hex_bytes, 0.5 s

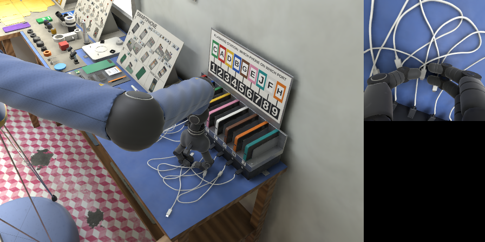R 57 995 882, -2 100 2, -87 -3 49, 13, tips 0 -19 159, 15 17 160, -15 17 160. Base. Camera 1001, 1 66 75, 100 -1 0

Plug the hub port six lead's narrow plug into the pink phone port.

8337EB7FD8597F671DE8A800800800800800800800800800800800800
